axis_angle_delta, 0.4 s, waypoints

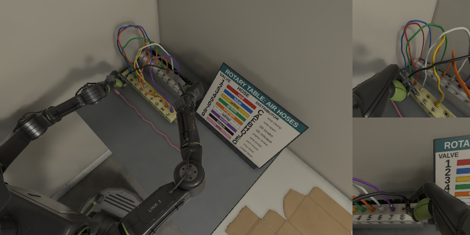R 757 -201 142, 42 52 -74, 77 -63 0, 2, tips 17 35 124, 18 58 126, 6 45 63, -10 44 56, -22 42 51. L 662 56 150, 44 -53 -72, -77 -63 -1, 0, tips 11 -56 115, 21 -30 115, 6 -46 65, -10 -42 56, -22 -42 51. Base. Camera 204 -361 1034, 39 15 -91, 38 -92 1

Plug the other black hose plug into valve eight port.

right position: -0.1 0.0 0.0; gripper: 0.0; thumb: 0.2 1.9 -0.7; index: 0.2 -2.0 -0.8; middle: 0.0 0.0 0.1; ring: 0.0 0.0 0.0; little: 0.0 0.0 0.0
left position: -2.9 0.3 -3.9; rotation: -0.66 0.56 -0.49 9.1; gripper: 1.7; thumb: -0.3 3.2 0.8; index: -0.2 -3.9 1.1; middle: 0.0 0.2 0.9; ring: 0.0 0.1 0.6; little: 0.1 0.3 0.5
base: 0.0 0.0 0.0
